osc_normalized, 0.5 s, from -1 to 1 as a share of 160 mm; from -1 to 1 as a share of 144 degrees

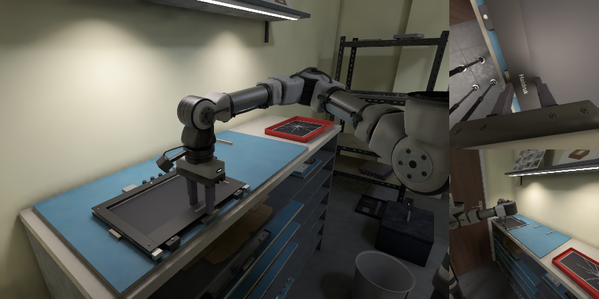R 664 112 40, 2 0 -100, 99 -11 2, 42. Base. Camera 345 513 376, 49 -79 -36, -85 -52 -2

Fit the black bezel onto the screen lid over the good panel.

[0.010, 0.006, -0.016, 0.003, 0.003, -0.003, 0.41, 0.000, 0.000, 0.000]
